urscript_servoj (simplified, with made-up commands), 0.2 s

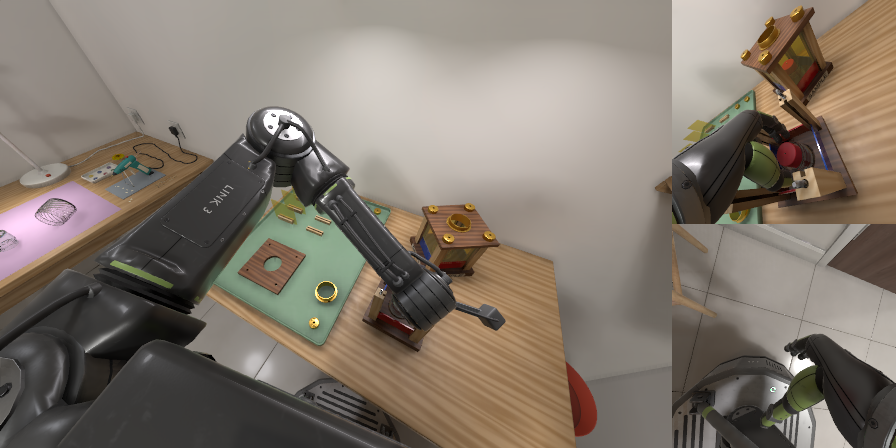R joints -35 13 -4 41 -92 9 -134, -63 -312 445, 37 52 -77, -37 -67 -64, 96, tips 15 -12 123, 21 106 124, 4 106 125, -13 107 122, -28 104 102. L joints 98 0 -114 118 55 -84 125, 354 -59 931, -3 1 -100, -100 0 3, 50, tips 15 -14 125, 24 -79 126, 6 -79 125, -10 -40 66, -22 -39 60. Torso joints 457. Base. Head 19 48. Camera 95 24 1424, 63 22 -74, 32 -95 0
right: servoj([-0.6124, 0.2343, -0.0654, 0.7143, -1.6113, 0.1500, -2.3467])
right: rq_move(0)
right: set_thumb([0.015, -0.012, 0.123])
right: set_index([0.021, 0.106, 0.124])
right: set_middle([0.004, 0.106, 0.125])
right: set_ring([-0.013, 0.107, 0.122])
right: set_little([-0.028, 0.104, 0.102])
left: servoj([1.7184, 0.0036, -1.9859, 2.0510, 0.9679, -1.4656, 2.1745])
left: rq_move(121)
left: set_thumb([0.015, -0.014, 0.125])
left: set_index([0.024, -0.079, 0.126])
left: set_middle([0.006, -0.079, 0.125])
left: set_ring([-0.010, -0.040, 0.066])
left: set_little([-0.022, -0.039, 0.060])
set_torso([0.457])
set_base([0.000, 0.000, 0.0000])
set_head([0.3287, 0.8371])

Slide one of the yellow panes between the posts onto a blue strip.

left: servoj([1.7772, 0.0255, -1.9210, 2.0761, 1.0416, -1.4870, 2.1410])
left: set_thumb([0.015, -0.014, 0.124])
left: set_middle([0.006, -0.080, 0.125])
